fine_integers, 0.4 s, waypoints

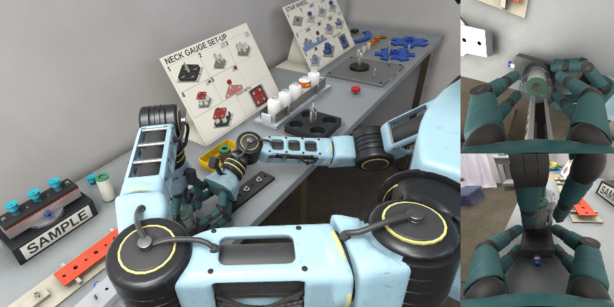R 506 176 37, -4 94 -34, 100 5 0, 41, tips 19 -29 131, 19 29 131, -19 33 131, -19 -33 131. L 504 212 87, -1 0 -100, 30 -95 0, 53, tips 19 34 131, 19 -35 131, -19 -35 131, -19 35 131. Base. Camera 28 540 608, 58 -60 -56, -76 -65 -9
50575,17570,3705,-14182,-14907,-9973,4133,1857,-2887,13104,1857,2867,13120,-1857,3250,13146,-1857,-3286,13149,50405,21248,8696,31030,4760,-143,5280,1876,3438,13088,1857,-3462,13096,-1857,-3492,13068,-1857,3486,13091,0,0,0

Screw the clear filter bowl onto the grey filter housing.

50569,17584,3759,-14286,-14871,-9953,4155,1857,-2910,13108,1857,2905,13126,-1857,-839,11538,-1857,913,11542,50412,21214,8641,24675,19414,-58,5269,1872,3418,13086,1857,-3535,13121,-1857,-3484,13075,-1857,3507,13100,15,20,0
